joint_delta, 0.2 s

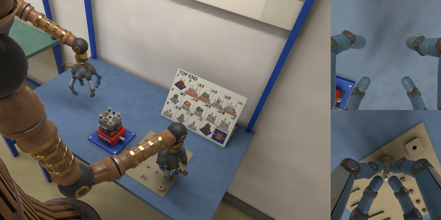R joints 43 7 -42 87 5 -92 -123, 579 -288 55, 0 0 -100, -53 85 0, 21, tips 0 -20 179, 21 0 179, 0 21 179, -21 0 179. L joints 73 70 -129 103 57 -60 -43, 499 396 115, 0 0 -100, -1 100 0, 101, tips 0 60 179, 61 0 179, 0 -60 179, -60 0 179. Torso joints 692. Base. Camera 73 -745 1108, 49 52 -69, 78 -62 9

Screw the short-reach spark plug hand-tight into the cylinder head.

R500500500500500500500490t500506500i494500500m500496500r506500500 L500500500500500500500499t500500500i501500500m500500500r500500500 B500500500
